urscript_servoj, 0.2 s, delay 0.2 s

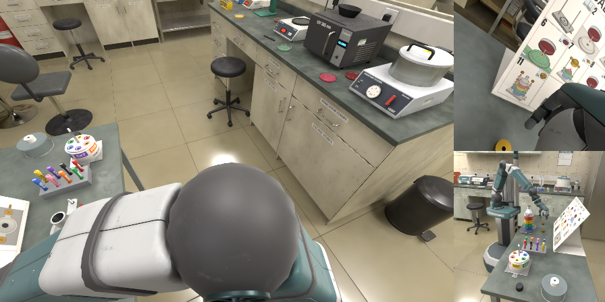R joints -82 19 110 14 0, 121 556 870, 0 0 -100, 13 99 0, 24, tips 15 20 124, 15 74 125, 6 43 74. Torso joints 477. Base. Head -10 48. Camera 18 159 1427, 66 -12 -74, -17 -98 0
servoj([-1.4347, 0.3287, 1.9136, 0.2524, -0.0024])
rq_move(193)
set_thumb([0.015, 0.020, 0.124])
set_index([0.015, 0.074, 0.125])
set_middle([0.006, 0.043, 0.074])
set_torso([0.477])
set_base([0.000, 0.000, 0.0000])
set_head([-0.1739, 0.8384])

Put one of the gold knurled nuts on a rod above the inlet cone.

servoj([-1.4368, 0.3659, 1.9349, 0.1923, -0.0010])
rq_move(190)
set_thumb([0.015, 0.019, 0.124])
set_base([0.000, 0.000, -0.0003])
